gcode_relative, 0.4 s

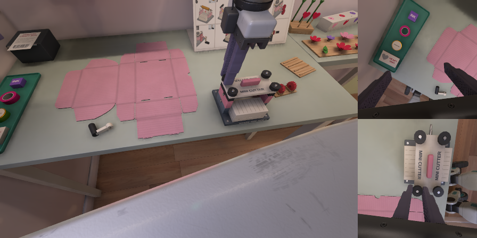R 396 -255 109, 0 0 -100, -96 28 0, 23. L 550 300 218, 0 0 -100, 50 -87 0, 128. Base. Head -19 57. Camera 136 -23 390, 51 -18 -84, -33 -94 0

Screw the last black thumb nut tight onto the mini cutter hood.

T1 G91 G1 X0.0 Y0.0 Z0.0 A0.0 B0.0 C0.0 S38.5
